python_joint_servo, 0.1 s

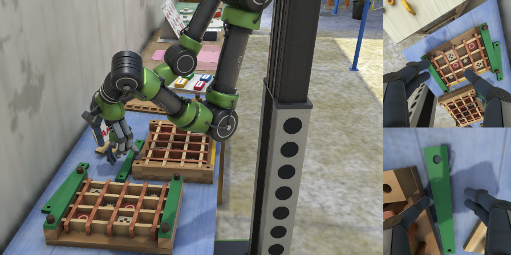R joints -22 23 50 21 -107 32, 476 -24 40, 0 -1 -100, 98 -18 0, 60, tips 0 -39 145, 12 38 146, -12 38 147. L joints 35 8 126 43 -113 128, 440 391 350, 3 2 -100, 76 -64 1, 59, tips 0 39 146, 12 -38 147, -12 -38 147. Torso joints 809. Base. Camera 261 1351 914, -3 -88 -47, -100 3 1
right.servo_j([-0.379, 0.405, 0.867, 0.360, -1.867, 0.561])
right.gripper.move(0.060)
right.move_thumb(0.000, -0.039, 0.145)
right.move_index(0.012, 0.038, 0.146)
right.move_middle(-0.012, 0.038, 0.147)
left.servo_j([0.618, 0.139, 2.193, 0.745, -1.968, 2.239])
left.gripper.move(0.059)
left.move_thumb(0.000, 0.039, 0.146)
left.move_index(0.012, -0.038, 0.147)
left.move_middle(-0.012, -0.038, 0.147)
torso.move(0.809)
base.move(0.000, 0.000, 0.000)

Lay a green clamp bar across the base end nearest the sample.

right.servo_j([-0.375, 0.428, 0.784, 0.359, -1.813, 0.534])
right.move_thumb(0.000, -0.040, 0.146)
left.gripper.move(0.060)
left.move_index(0.012, -0.039, 0.147)
left.move_middle(-0.012, -0.039, 0.147)
